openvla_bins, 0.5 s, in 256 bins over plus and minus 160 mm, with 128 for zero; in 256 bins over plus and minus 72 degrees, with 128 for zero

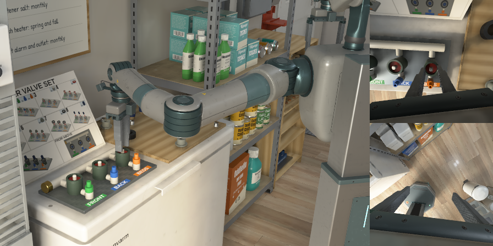R 580 -315 2124, -3 92 39, 97 -6 22, 128. L -213 76 1718, -3 92 39, 37 -36 86, 36. Base. Camera 1691, 4 -92 -40

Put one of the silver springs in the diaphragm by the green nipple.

128 128 128 128 128 128 255 129 84 188 128 128 128 80 128 128 128
